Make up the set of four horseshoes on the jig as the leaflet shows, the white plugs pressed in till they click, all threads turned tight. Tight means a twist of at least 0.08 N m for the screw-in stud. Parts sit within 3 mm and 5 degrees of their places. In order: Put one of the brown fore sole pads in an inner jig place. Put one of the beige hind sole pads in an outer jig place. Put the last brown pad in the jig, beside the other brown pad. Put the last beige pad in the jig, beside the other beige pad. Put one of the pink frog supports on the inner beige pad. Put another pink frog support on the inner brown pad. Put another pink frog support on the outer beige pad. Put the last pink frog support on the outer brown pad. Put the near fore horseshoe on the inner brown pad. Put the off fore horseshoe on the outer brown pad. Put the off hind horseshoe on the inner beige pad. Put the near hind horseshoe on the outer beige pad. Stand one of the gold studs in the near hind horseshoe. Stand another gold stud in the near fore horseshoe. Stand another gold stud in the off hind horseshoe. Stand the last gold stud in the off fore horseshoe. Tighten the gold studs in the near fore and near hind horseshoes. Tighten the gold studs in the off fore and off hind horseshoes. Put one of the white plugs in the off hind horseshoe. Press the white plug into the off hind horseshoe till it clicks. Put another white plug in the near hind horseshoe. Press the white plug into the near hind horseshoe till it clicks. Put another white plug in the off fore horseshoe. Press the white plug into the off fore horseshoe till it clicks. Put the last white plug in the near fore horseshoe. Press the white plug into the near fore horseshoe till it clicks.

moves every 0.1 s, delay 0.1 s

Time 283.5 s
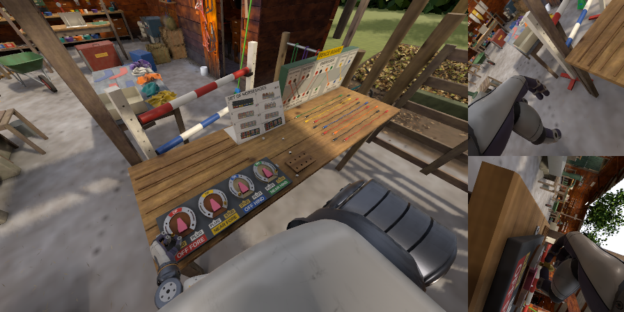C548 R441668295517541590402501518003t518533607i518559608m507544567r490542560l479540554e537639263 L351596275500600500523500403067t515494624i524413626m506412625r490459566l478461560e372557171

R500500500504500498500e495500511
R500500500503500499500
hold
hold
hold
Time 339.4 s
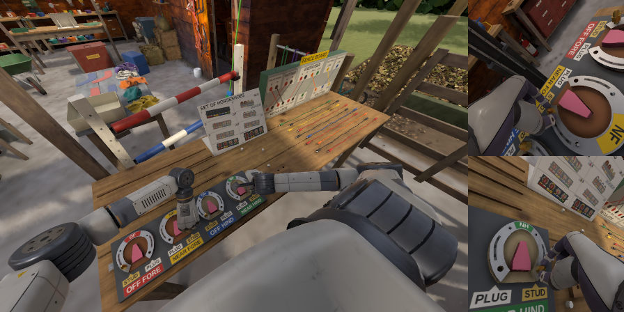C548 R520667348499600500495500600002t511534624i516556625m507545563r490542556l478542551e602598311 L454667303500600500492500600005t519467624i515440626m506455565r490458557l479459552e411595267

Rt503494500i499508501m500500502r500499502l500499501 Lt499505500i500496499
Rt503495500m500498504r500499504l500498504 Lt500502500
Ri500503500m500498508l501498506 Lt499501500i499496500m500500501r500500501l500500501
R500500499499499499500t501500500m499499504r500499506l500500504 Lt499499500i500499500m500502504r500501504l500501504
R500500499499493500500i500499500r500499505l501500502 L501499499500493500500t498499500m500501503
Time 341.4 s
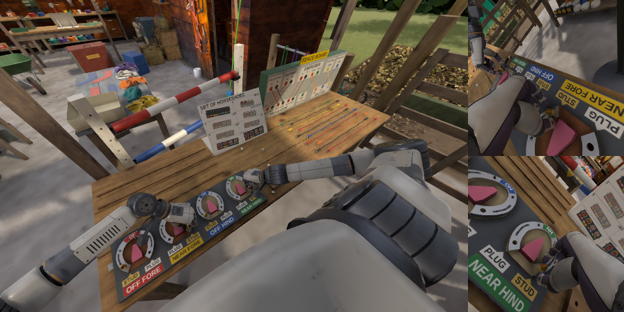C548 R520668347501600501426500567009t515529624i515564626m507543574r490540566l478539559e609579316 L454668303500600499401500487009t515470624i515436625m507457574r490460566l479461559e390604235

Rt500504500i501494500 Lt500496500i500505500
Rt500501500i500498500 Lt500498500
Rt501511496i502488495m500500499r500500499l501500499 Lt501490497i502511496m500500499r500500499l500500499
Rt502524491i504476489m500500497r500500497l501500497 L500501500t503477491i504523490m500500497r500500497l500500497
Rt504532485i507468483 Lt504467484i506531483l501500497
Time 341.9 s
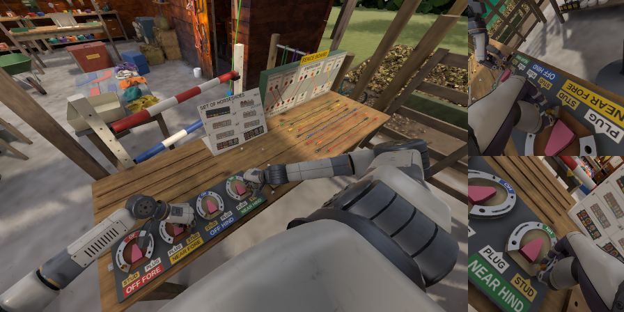C548 R520668347501600501426500568001t515534624i517558625m507543573r490540565l479539558e609579316 L454668303500600499401500483002t515466624i517442625m507457573r490460565l479461558e389604234

Rm500500497r500500497 Lm500500497r500500497
Rt503532485m500500497r500500497l501501497 Li503532483m500500497r500500497l501499497
Rm500500497 Lt505468485m500500497
Rm500500497r500500497 Li505531484m500500497r500500497
Rt504531485m500500497r500500497l500500498 Lm500500497r500500497l500500498
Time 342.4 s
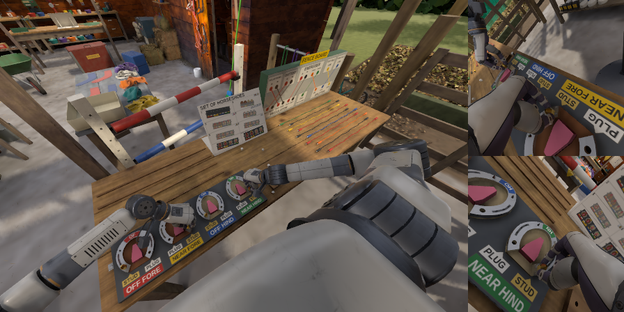C548 R520668347500600501426500568001t515535624i516558625m507544569r490540561l479540554e609579316 L454668303500600499401500484001t514465624i516442625m507457568r490460561l479460555e389604234

hold
R500500500500503500500m500500497r500501497l500500498 L500500500500503500500m500500497r500499498l500500498
R500500500500510500500 L500500500500509500500
R500500500499515500500 L500500500500515500500
R500500500499518500500m500501498r499501499l500501499 L500500500500518500500m500499498r499499499l500499499
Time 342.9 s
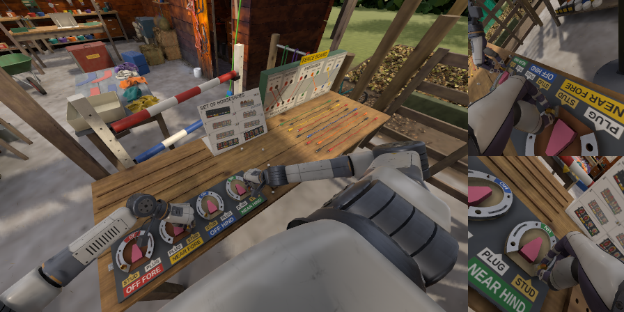C548 R520668347500600500432500573001t514535624i516558625m507544565r491541557l479540552e609580316 L454668303500600499400500491001t515465624i516442625m507457564r491459558l479460552e390604235

R500499500500517500500 L500500500500517500500
R500499500500514500500 L500500500500514500500
R501500500500511499500t508531486r500502499l500501500 L500500500500512500500m500499499r500499499l500499499
R501500500500510499500 L500500499500511500500
R501500500500510500500e496506500 L500500499500510500500
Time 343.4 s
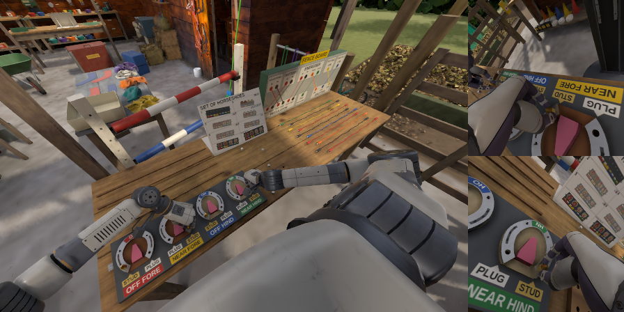C548 R520668347501600500453501588001t511535623i516558625m507545563r490543556l478541551e607587313 L454668303500600500401500517002t518465624i516442625m507455562r490458556l478458551e393603241

R501499499500510500500t511531486 L500500499500510500500
R501499500500510500500 L500500499500510500500t500469485i506532483r500499499
R501500499500510499500 L500500499500510500500
R502500499500509499500t513531485 L500500499500509500500
R502499500500507499500 L500500499500507501500
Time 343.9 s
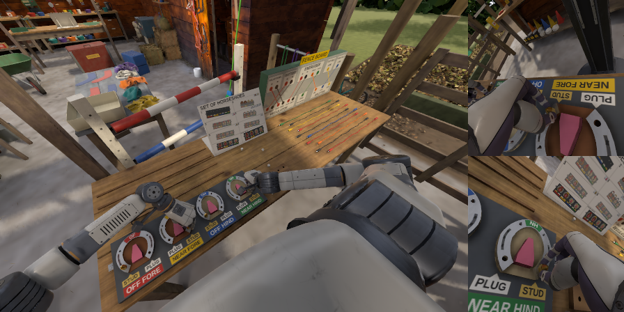C548 R519668347500600499466501594001t510535623i516557625m507545563r490543556l478542551e606590313 L454668303500600500405500531001t519465624i516441625m507455562r490457556l478458551e395603244

R502499500500505500500 L500500499500505501500
R502499500500504500500 L500500499500504500500
R502500500500503500500t514532485i506470485 L500500499499504500500t498469485
R502500500500503499500
R502499500500503499500 L500500499500503501500
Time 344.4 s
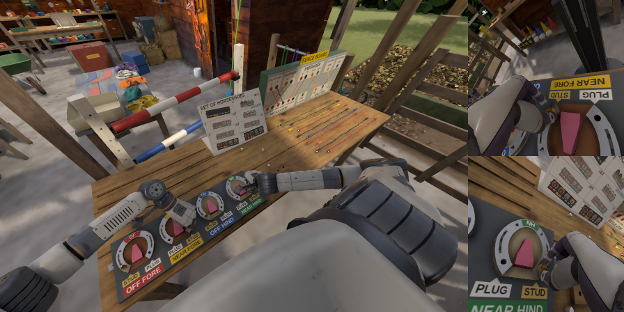C548 R519668347500600499473501596001t510535623i516557625m507545563r490543556l478542551e605592312 L454668303500600499408501539002t519465624i516441625m507455562r490457556l478458550e396602246

R501499500500504499500 L500500499500504500500
R501500500500504500500t515532484 L500500499500504500500
R501500499500504500500 L500500499500504500500t497469485
R502500499500503500500 L500500499500503501500
R501500499500503499500 L500500499500504501500
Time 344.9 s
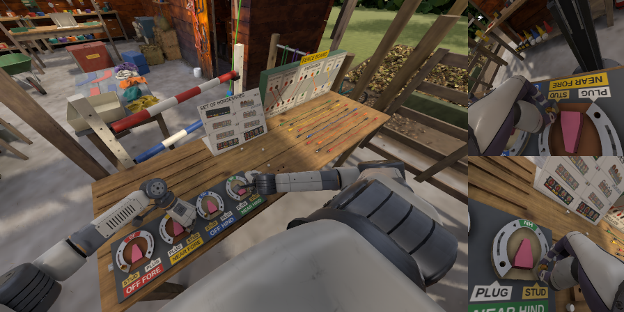C548 R519668347500600499478501598001t511535624i517557625m507545563r490543556l478542551e604594312 L454668303500600499410501544002t519465624i516441625m507455562r490457556l478458550e397602248

R501500500500503499500 L500500499500504500500
R501500500500504500500t516532484i506471485 L500500499500504500500t496469485i507533482
R501500500500504500500 L500500499500503500500
R501500500500504500500 L500500499500503500500
R501500500500504499500 L500500499500504500500
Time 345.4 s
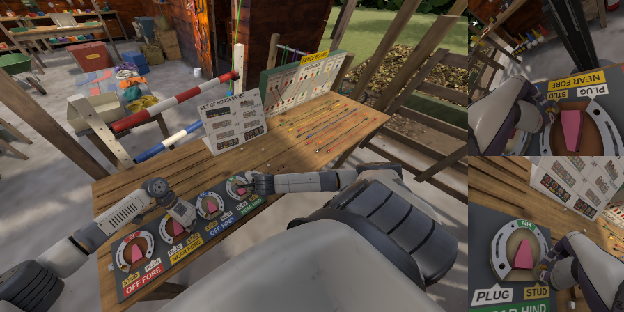C548 R519668347500600500483500599001t511535624i516557625m507545563r490543556l478542551e603595311 L454668303500600500413500548002t518465624i516441625m507455562r490457556l478458550e398602249

R500500500500500500500 L500500500500500500500
Lt495469485
Rt517533483i506472486
hold
R501500500
Rt515531486i505475488 Lt497473488i506531484
Rt508514496i502488496 Lt497487496i503515495
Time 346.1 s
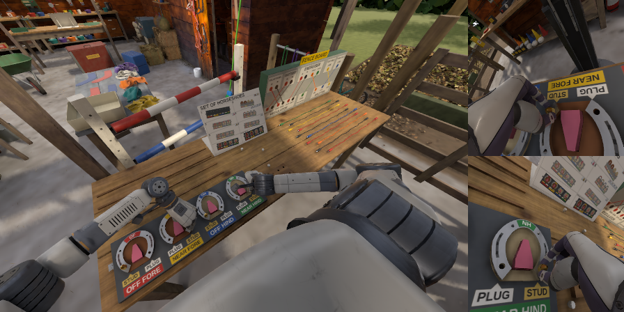C548 R519668347500600500483500599001t512534624i516557625m507545563r490543556l478542551e603596311 L454668303500600500413501548002t518465624i516441625m507455562r490457556l478458550e398602249

Rt500499500i500501500 Lt500501500i500499500
Rt500497500i499502500 Lt500502500i500497500
Rt501496500i499504500 Lt500504500i499496500
Rt502495500i499505500m500499503r500499502l500499502 Lt498505500i499495500m500500502r500501502l500501501
Rt503496500i499506499m500497504r500499504l500499503 Lt497505500m500502507r500502506l501502505
Rt502499501i499504500m500499507r500497505l501497504 Lt498502500i500498500m500501505r500501504l500502504
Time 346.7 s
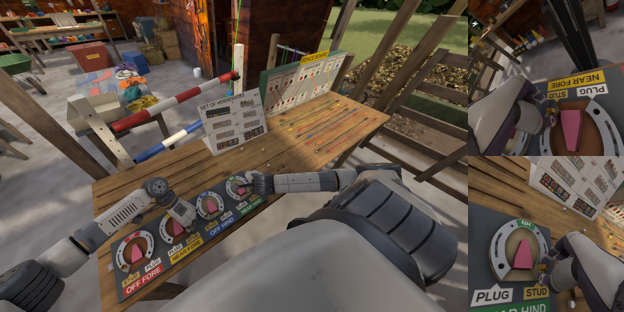C548 R519668347500600500484500599010t513528624i516563625m507543565r490542558l478541553e603596311 L454668303500600499413500549011t517471624i515435626m507455565r490458558l478459552e398602249

Rt502500500i500501500m500500504r500498506l501499505 Lt498501500m499501508r500502504l501501506
Rt501501500m500500503r500500504l500500503 Lt499500500r500501505
Ri500499500m499500502r500501504l500500503 Li500501500m500500505l501500504
Rr500500502 Lm500500502r500499503l500500502
Rm500500502r500500502 Lm500500502r500500502
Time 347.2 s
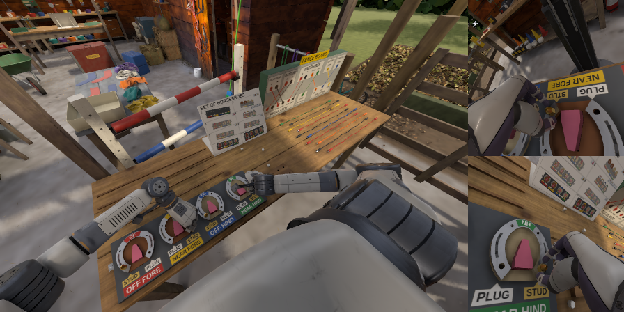C548 R519668347500600500484501599010t514529624i515565625m506543571r490541565l478539558e603596311 L454668303500600500413500549011t515472624i515435626m506457573r490460565l479461559e398602249

Rm500500502r500499501l500500501 L500496500l500500501
Rm500500502 L500492500
Rm500501502 L500486500
L500484499
L500484500
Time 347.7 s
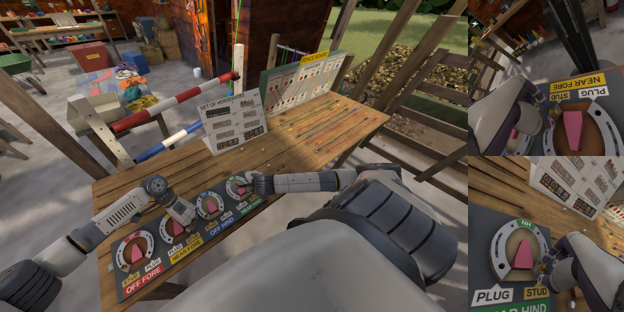C548 R519668347500600500484501599010t514529624i515565625m506543573r490540566l478539559e603596311 L454664303500600500413500549011t515472624i515435626m506457574r490460566l479461560e397601249

Rm500501501 L500489500
L500494500
hold
L500499500
hold
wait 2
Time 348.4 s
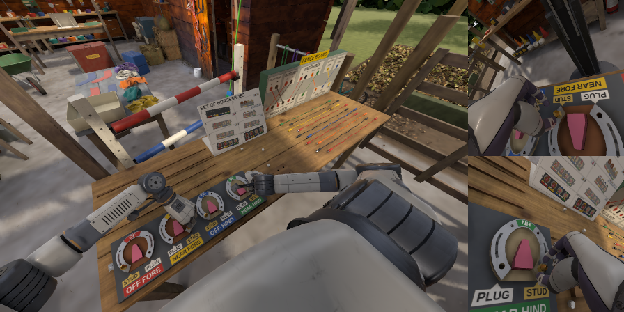C548 R519668347500600500484501599010t514529624i515565625m507544574r490540566l478539559e603596311 L454660303500600500413500549011t515472624i515435626m506457574r490460566l479461560e396599249

Le507513494
Le514525490
Le520532487
Le522530489
Le525529490
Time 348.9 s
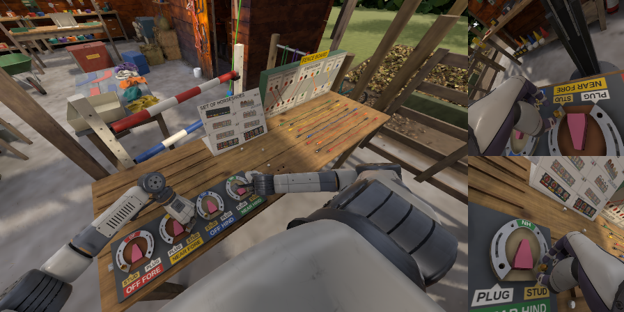C548 R519668347500600500484501599010t514529624i515565625m507544574r490540566l478539559e603596311 L454660303501600499413501549011t515472624i515435626m506457574r490460566l479461560e400607246

Le527527491
Le529526492
Le531523493
Le533521494
Le525514497
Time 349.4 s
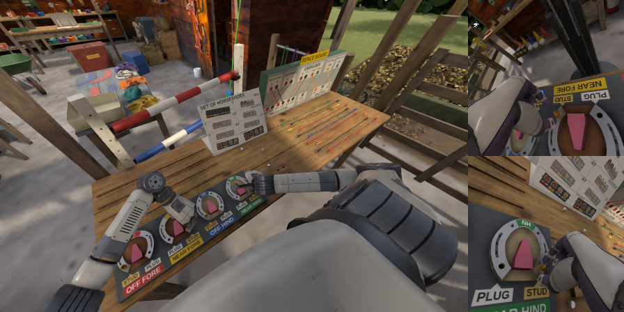C548 R519668347500600500484500599010t514529624i515565625m507544574r490540566l478539559e603596311 L454660303501600500413501549011t515472624i515435626m506457574r490460566l479461560e413620242

hold
hold
hold
R500495500
R500490500
R500485500 L500500500
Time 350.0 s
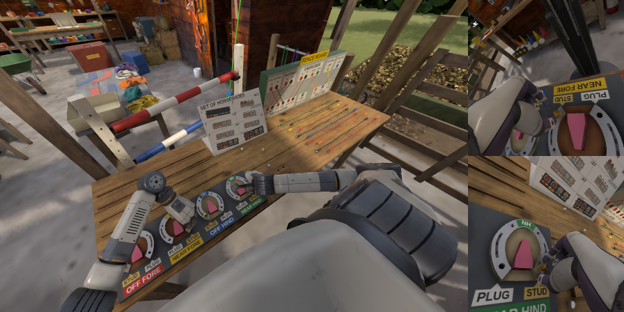C548 R519668347500600499484501599010t514529624i515565625m507544574r490540566l478539559e603596311 L454660303500600499413501549011t515472624i515435626m506457574r490460566l479461560e419623241

R500484500
R500485500
R500490500
R500495500
R500498500
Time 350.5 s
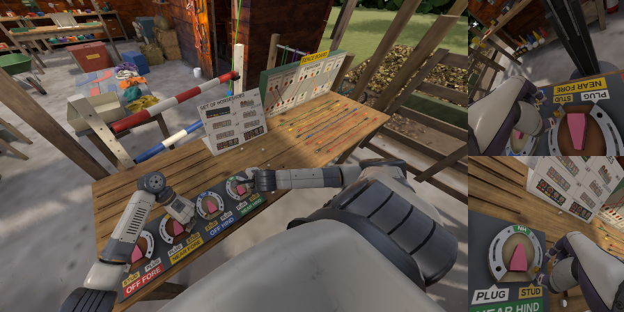C548 R519661347500600500484500599010t514529624i515565625m507544574r490540566l478539559e604593313 L454660303500600499413501549011t515472624i515435626m506457574r490460566l479461560e419623241

hold
hold
hold
Re500504497
Re501512488
Re501520479
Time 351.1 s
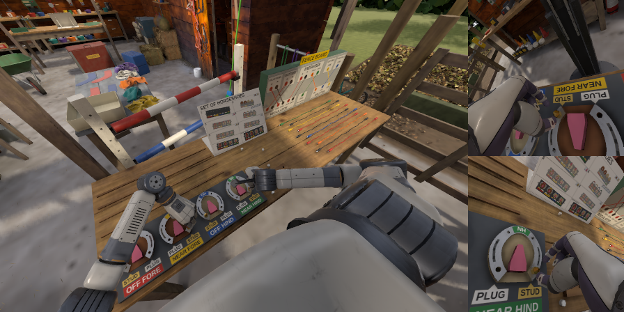C548 R519660347500600500484500599010t514529624i515565625m507544574r490540566l478539559e604592313 L454660303500600499413501549011t515472624i515435626m506457574r490460566l479461560e419623241

Re500525473
Re498528471
Re496530469
Re493531467
Re489531464
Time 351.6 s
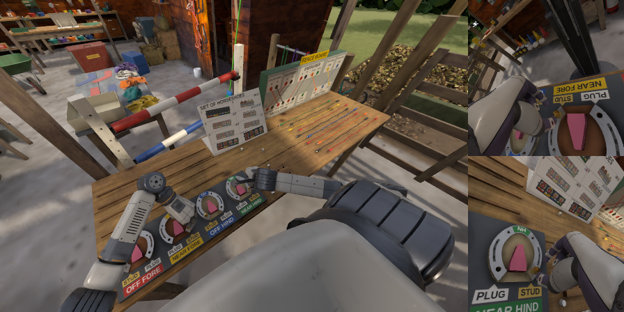C548 R519660347500600499484501599010t514529624i515565625m507544574r490540566l478539559e604604301 L454660303500600499413501549011t515472624i515435626m506457574r490460566l479461560e419623241

Re485531463
Re483529465
hold
Re495508490
R500500501
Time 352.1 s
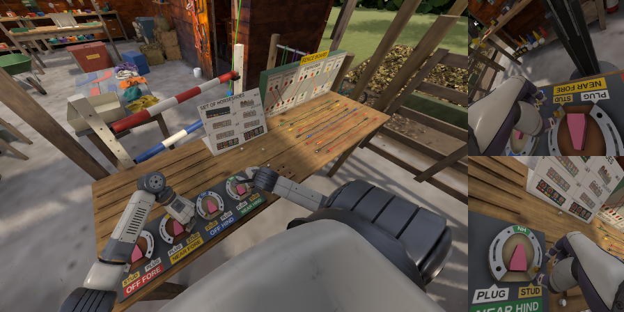C548 R519660347500600499484501599010t514529624i515565625m507544574r490540566l478539559e598617285 L454660303500600500413501549011t515472624i515435626m506457574r490460566l479461560e419623241

hold
hold
R499498499500495500500 L499497499500495500500e495499497
R498496499500489500500 L498495499500489500500e487498492
R497495498500479500500 L496493498500480500500e476496484
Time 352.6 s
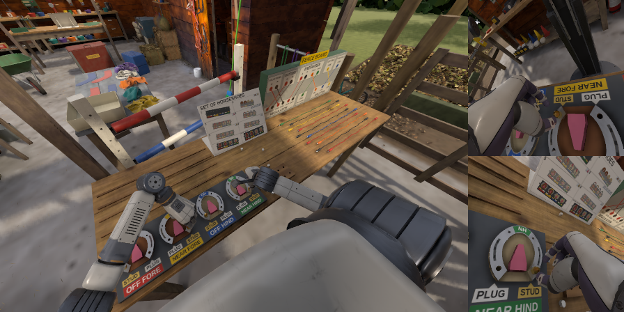C548 R519660347500600500480500598010t514529624i515565625m507544574r490540566l478539559e598618285 L454660303500600499411500545011t515472624i515435626m506457574r490460566l479461560e419623241

R496496497500471500500 L495493496500472500500e470495476
R493496495500464500500 L491492493500464500500e475501465
R491495493500459500500 L488492491500459500500
R488495492500457501500 L485493489500456499500
R486495491500456501500 L482493488500456500500
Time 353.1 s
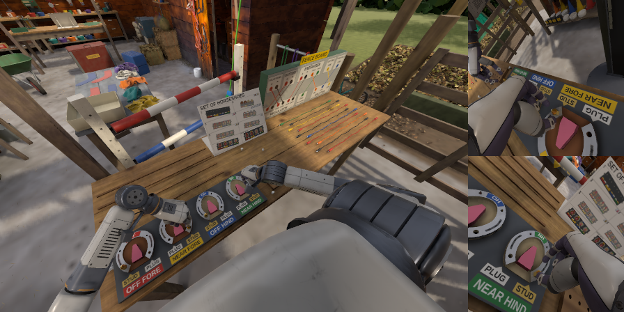C548 R515658344501600500427500568010t514529624i515565625m507544574r490540566l478539559e610596300 L449656299500600500401500485011t515472624i515435626m506457574r490460566l479461560e408624223

R484496490499456500500 L479495486500456500500
R483496489499456500500 L477495485500456500500
R482497488499456500500e486493525 L476496483500456500500e510507448
R481498486500456501500e481510518 L475496482500456500500e516507451
R479498485499456501500 L474498481500456500500e520507453
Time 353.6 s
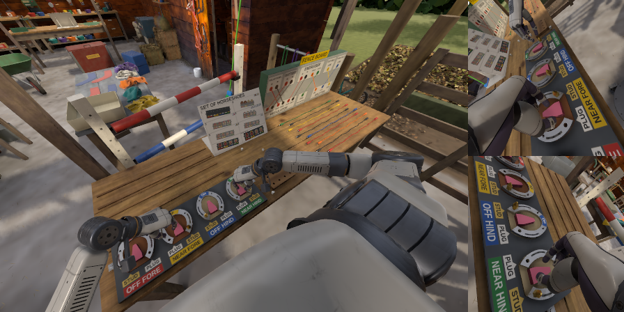C548 R508656339501600500400501509010t514529624i515565625m507544574r490540566l478539559e608586313 L440654293500600500431500428011t515472624i515435626m506457574r490460566l479461560e409628203

R478498485499455501500 L473499481500456500500e524507458
R476498485500455500500 L473500482500456501500e530507464
R475499484500455500500 L472500482500456501500e536508470
R476500484500456500500 L472501481500456500500e541509477
R477500484500456500500 L473502481499456500500e545510484
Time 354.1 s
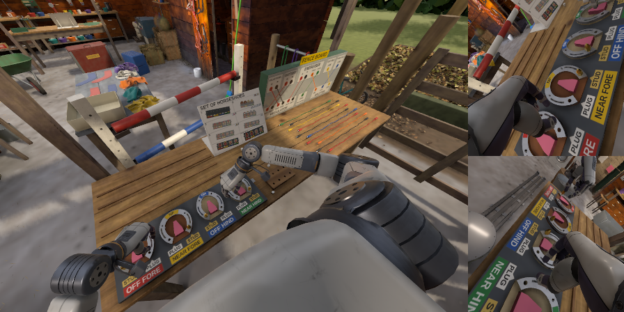C548 R497656332500600500420500440010t514529624i515565625m507544574r490540566l478539559e593598321 L426653284500600501498501400011t515472624i515435626m506457574r490460566l479461560e421631183

R477500484500456500500 L474504482499456500500
R477500485500456500500 L475504483499456500500
R477502485500456499500 L476506484499456500500e543508506
R478502485500456499500 L478506485499456500500e527506509
R478502485500456499500 L480507486499456500500e511505512
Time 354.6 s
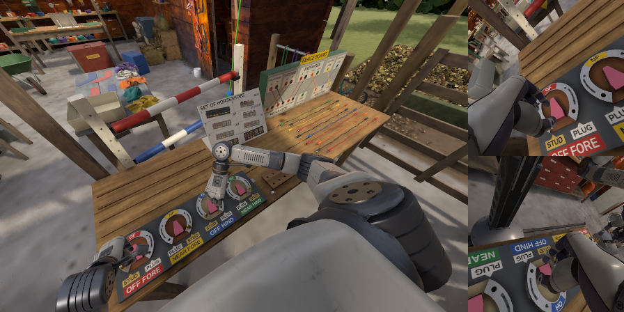C548 R486656324500600500482500402010t514529624i515565625m507544574r490540566l478539559e568606329 L413654275501600501566500424011t515472624i515435626m506457574r490460566l479461560e442635180

R479502486500457500500e447492515 L482508487499456500500e497504515
R480503487500457500500e449477521 L485509490499457500500e491504519
R482503488500456500500e449470521 L487508492499459501500e500505525
R483504489500456500500e448468518 L491507495499465500500e512506527
R485504490499457500500e449469512 L494507496500471500500e518506526
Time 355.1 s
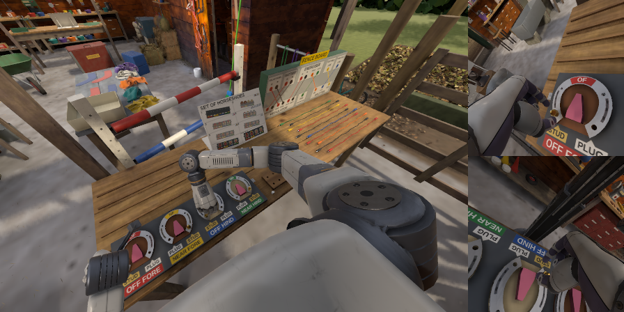C548 R477657318500600500553500415010t514529624i515565625m507544574r490540566l478539559e542600337 L406658269500600500599500486011t515472624i515435626m506457574r490460566l479461560e444637187

R488504492500458500500e452469508 L496507498500481500500e512503517
R490504492500460499500e456470504 L498508498499490500500
R493504494500465499500e465477500
R495504496500472500500e474483499 L499503499500499500500
R497505498500481500500e484488499
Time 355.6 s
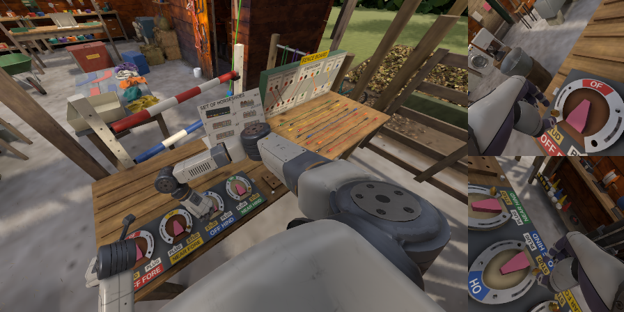C548 R472660314500600500595500469010t514529624i515565625m507544574r490540566l478539559e518585341 L404661269500600500600500509011t515472624i515435626m506457574r490460566l479461560e449638194

R498505499500489500500e487491499
hold
R499502499
R499500499500500500500
R500500499
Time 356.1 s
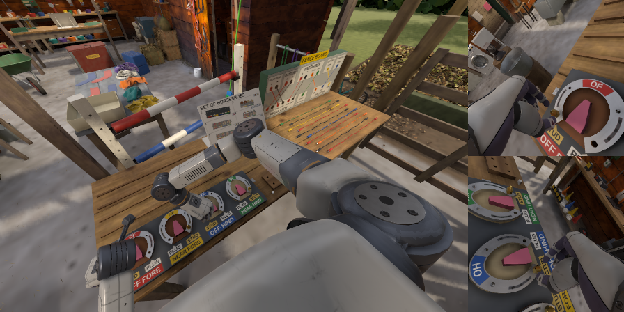C548 R471661314500600500598500478010t514529624i515565625m507544574r490540566l478539559e515583340 L404661268500600500600500509011t515472624i515435626m506457574r490460566l479461560e449638194

hold
R501502500 L501502501
R501506500 L501506501
R501510500 L501510501
R501512499 L500512500
